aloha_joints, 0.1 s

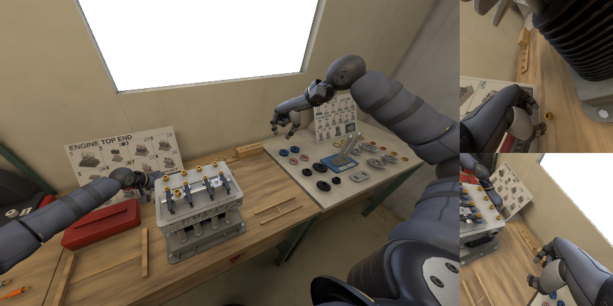R joints 89 82 -62 110 97 -79 4, 469 -370 353, -1 0 -100, 90 43 0, 14, tips 15 26 124, 15 67 125, 6 44 74, -10 40 66, -21 39 59. L joints 71 28 -88 72 81 -41 -28, 648 73 50, 19 8 -98, -40 91 0, 18, tips 15 -24 124, 15 -70 125, 6 -43 74, -10 -40 66, -21 -39 60. Torso joints 683. Base. Head -23 39. Camera 129 -34 626, 72 -31 -63, -39 -92 0
[1.245, 0.484, -1.528, 1.258, 1.421, -0.710, -0.483, 0.19, 0.015, -0.024, 0.124, 0.015, -0.070, 0.125, 0.006, -0.043, 0.074, -0.010, -0.040, 0.066, -0.021, -0.039, 0.060, 1.552, 1.439, -1.077, 1.919, 1.700, -1.376, 0.075, 0.15, 0.015, 0.026, 0.124, 0.015, 0.067, 0.125, 0.006, 0.044, 0.074, -0.010, 0.040, 0.066, -0.021, 0.039, 0.059, 0.683, 0.000, 0.000, 0.000, -0.404, 0.678]

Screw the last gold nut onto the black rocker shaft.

[1.219, 0.468, -1.487, 1.194, 1.556, -0.745, -0.738, 0.19, 0.015, -0.023, 0.124, 0.015, -0.070, 0.125, 0.006, -0.043, 0.074, -0.010, -0.040, 0.066, -0.021, -0.039, 0.060, 1.552, 1.438, -1.077, 1.919, 1.700, -1.376, 0.075, 0.15, 0.015, 0.026, 0.124, 0.015, 0.067, 0.125, 0.006, 0.044, 0.074, -0.010, 0.040, 0.066, -0.021, 0.039, 0.059, 0.683, 0.000, 0.000, 0.000, -0.401, 0.679]
